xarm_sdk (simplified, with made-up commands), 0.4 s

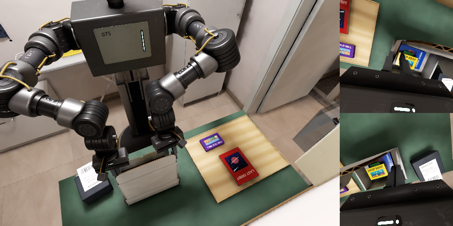R 594 -129 1048, 20 1 -98, 2 -100 -1, 2. L 575 81 1044, 31 6 -95, 21 -98 0, 18. Base. Camera 896 -3 1755, -59 15 -79, 26 96 -2
right.set_servo_cartesian([593.5, -129.0, 1048.5, -179.7, -11.6, 1.0])
right.set_gripper_position(14)
left.set_servo_cartesian([574.6, 80.6, 1044.0, 179.7, -18.4, 12.4])
left.set_gripper_position(140)
base.move(0.0, 0.0, 0.0)

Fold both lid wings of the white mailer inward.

right.set_servo_cartesian([577.3, -131.4, 1038.2, -179.0, -19.3, 0.9])
right.set_gripper_position(8)
left.set_servo_cartesian([557.6, 75.9, 1037.6, 167.6, -21.0, 15.7])
left.set_gripper_position(171)
base.move(-0.1, 0.0, 0.0)
